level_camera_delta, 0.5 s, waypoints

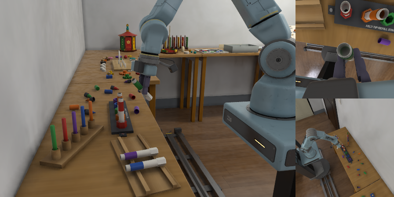R -12 231 812, -15 98 -10, -51 1 86, 17. Base. Camera 361, 0 30 95, 100 0 0

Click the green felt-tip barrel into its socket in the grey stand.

R431504582461485556483
